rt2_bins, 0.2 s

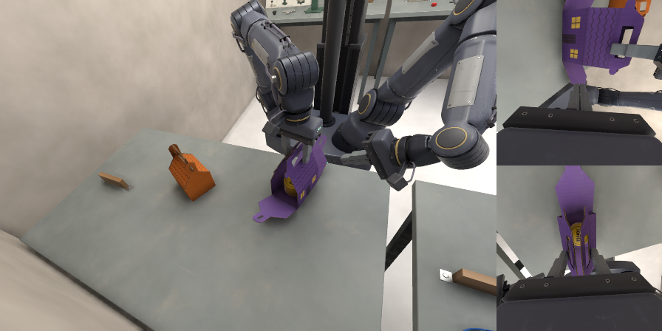R 425 43 139, -1 0 -100, -17 -99 0, 46. L 368 162 108, -14 -81 -57, -9 -56 82, 0. Base. Camera 825 202 570, -53 -44 -72, -49 86 -16

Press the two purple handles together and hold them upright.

0 128 128 126 128 128 128 172 104 125 101 129 128 128 254 128 128 128
